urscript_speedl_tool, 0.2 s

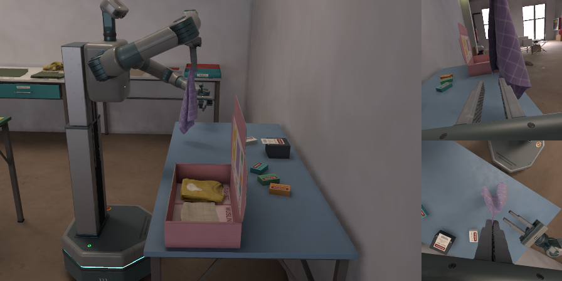R -77 325 1977, 9 99 4, -38 0 92, 2. L -48 569 2080, -7 8 -99, -100 0 7, 31. Base. Camera 752, 1 34 94, 100 -3 0

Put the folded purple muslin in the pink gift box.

speedl(in_tool([0.000, 0.000, 0.000, 0.00, 0.00, 0.00]), a=5) # right
rq_move(255) # right
speedl(in_tool([0.001, 0.003, 0.040, -0.02, 0.00, 0.00]), a=5) # left
rq_move(196) # left
set_base([0.000, 0.000, 0.00])
